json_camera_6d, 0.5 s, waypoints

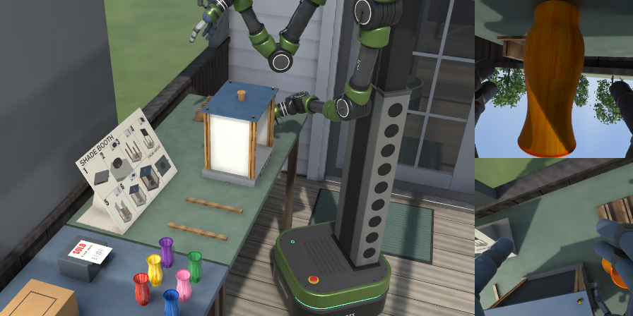R -151 -485 2282, -48 66 58, 50 -33 80, 80, tips 0 -49 146, 12 48 146, -12 48 147. L 72 -190 2501, -70 6 71, -63 41 -66, 111, tips 0 65 146, 12 -63 147, -12 -64 147. Base. Camera 2123, 1 -84 -54
{"right": {"position": [-0.151, -0.485, 2.282], "rotation": [-0.720, -0.671, 0.176, 0.503, -0.331, 0.799], "gripper": 0.080, "thumb": [0.000, -0.049, 0.146], "index": [0.012, 0.048, 0.146], "middle": [-0.012, 0.048, 0.147]}, "left": {"position": [0.072, -0.190, 2.501], "rotation": [0.334, 0.909, 0.250, -0.630, 0.413, -0.658], "gripper": 0.111, "thumb": [0.000, 0.065, 0.146], "index": [0.012, -0.063, 0.147], "middle": [-0.012, -0.064, 0.147]}, "base": [0.000, 0.000, 0.000]}

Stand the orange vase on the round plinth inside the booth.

{"right": {"position": [-0.151, -0.485, 2.281], "rotation": [-0.720, -0.671, 0.176, 0.503, -0.331, 0.799], "gripper": 0.081, "thumb": [0.000, -0.050, 0.146], "index": [0.012, 0.048, 0.146], "middle": [-0.012, 0.049, 0.147]}, "left": {"position": [0.047, -0.187, 2.526], "rotation": [0.325, 0.910, 0.256, -0.637, 0.411, -0.652], "gripper": 0.102, "thumb": [0.000, 0.061, 0.146], "index": [0.012, -0.059, 0.147], "middle": [-0.012, -0.058, 0.147]}, "base": [0.000, 0.000, 0.000]}
